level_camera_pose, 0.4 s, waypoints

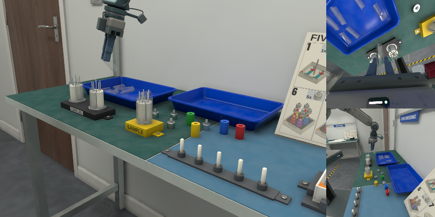R -180 132 913, -24 97 -7, 40 3 -92, 20. Base. Camera 304, 1 31 95, 100 -2 0
R455533478476597493540503408020 B500500500

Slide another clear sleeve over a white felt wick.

R454530462428567480524497403019
